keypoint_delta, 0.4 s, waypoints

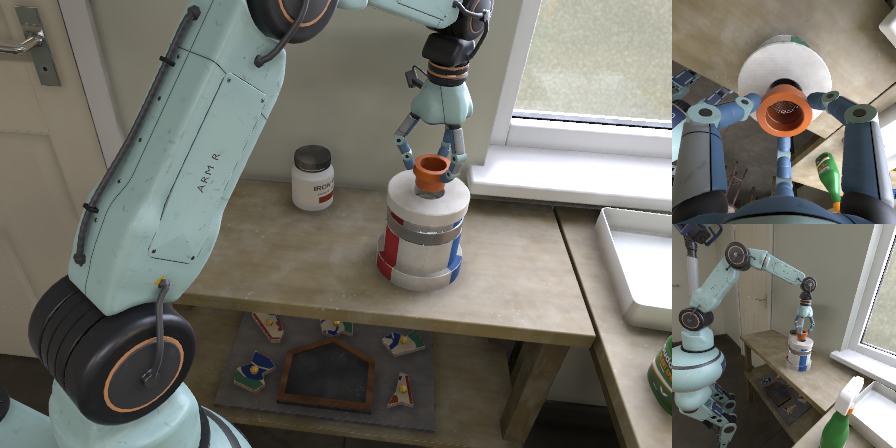R 175 467 753, 1 100 0, 100 -1 -7, 59, tips 0 -37 146, 33 19 146, -33 19 146. Base. Camera 693, 2 62 78, 100 -3 0

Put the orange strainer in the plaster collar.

R501505499513499501484500503t500507498i489494497m512494497 B500500500
